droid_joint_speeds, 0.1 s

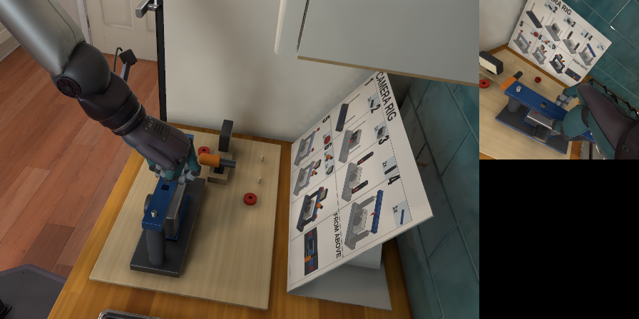R joints -12 35 5 115 6 -6 -1, 525 166 151, -3 9 -100, 98 21 -1, 26, tips 15 27 124, 23 68 125, 7 68 125, -10 43 56, -22 42 51. Torso joints 865. Camera 753 -267 643, -18 72 -68, 94 33 10

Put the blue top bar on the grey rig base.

[0.00, 0.00, 0.00, 0.00, 0.00, 0.00, 0.00, 0.88, 0.000, 0.000, 0.000, 0.000, 0.000, 0.000, 0.000, 0.000, 0.000, 0.000, 0.000, 0.000, 0.000, 0.000, 0.000, 0.000]
